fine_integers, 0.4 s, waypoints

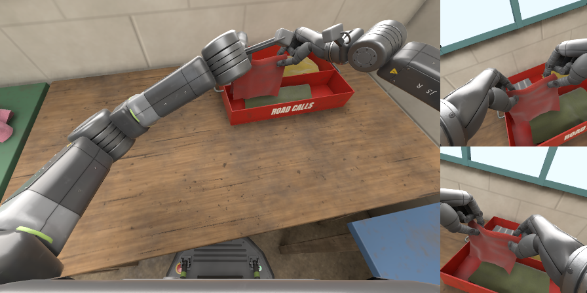R 608 -174 969, 22 52 -83, 93 15 34, 0, tips 16 41 122, 16 56 124, 7 45 62, -10 43 56, -22 42 51. L 592 -79 970, 38 -35 -86, -93 -16 -34, 0, tips 13 -41 123, 16 -55 124, 7 -45 63, -10 -43 56, -22 -42 51. Base. Head 0 52. Camera 123 -2 1290, 52 0 -85, 0 -100 0
60796,-17436,96934,-17552,-22699,-8533,0,1626,4125,12224,1632,5601,12384,687,4491,6227,-1008,4329,5570,-2184,4157,5110,59227,-7858,96951,22324,-20375,8358,0,1329,-4082,12256,1650,-5547,12442,673,-4465,6281,-994,-4313,5585,-2182,-4168,5104,0,0,0,12,9082

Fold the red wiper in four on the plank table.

63431,-16954,94918,-17585,-22700,-8358,57,1707,5598,11620,1920,4001,11685,684,4499,6229,-1012,4285,5575,-2146,4155,5110,61785,-7286,94958,22306,-20319,8321,14,1653,-5752,11565,1925,-3808,11681,666,-4443,6351,-1005,-4339,5564,-2118,-4077,5169,-5,-7,-1,7,9077
